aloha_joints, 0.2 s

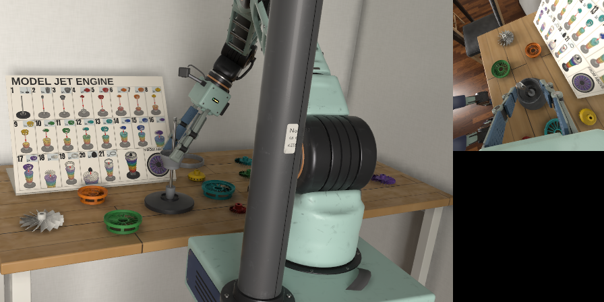R joints 1 47 -16 78 44 70 -121, 618 31 907, 2 50 -87, 100 -4 1, 58. Torso joints 312. Base. Camera -577 409 1300, 88 -38 -30, -37 -93 10
[0.014, 0.813, -0.277, 1.363, 0.777, 1.215, -2.120, 0.42, 0.312, 0.000, 0.000, 0.000]

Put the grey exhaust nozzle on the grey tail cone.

[0.011, 0.878, -0.279, 1.385, 0.820, 1.148, -2.181, 0.36, 0.313, 0.000, 0.000, 0.000]
